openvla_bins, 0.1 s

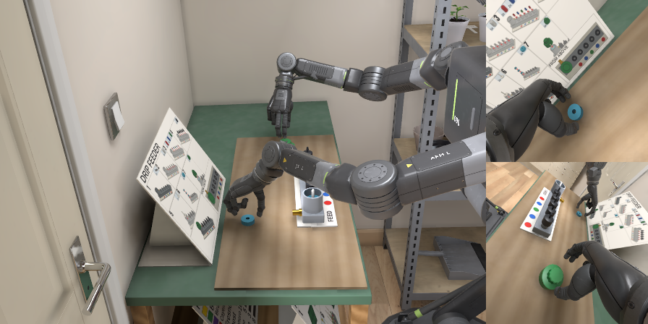R 145 -112 1714, 7 87 48, -32 48 -82, 64, tips 14 7 125, 24 86 125, 6 86 125, -10 40 66, -21 39 59. L 12 136 1391, 7 87 49, 95 10 -30, 54, tips 15 -12 125, 24 -81 126, 6 -80 125, -10 -40 66, -21 -39 60. Base. Camera 843, -7 -87 -49

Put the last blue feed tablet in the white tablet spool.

128 128 128 128 128 128 171 128 128 128 128 128 128 128 128 128 128 128 128 128 128 128 128 132 130 128 128 128 120 128 127 128 128 129 128 128 129 128 128 128 128 128 128 128 128 128 128
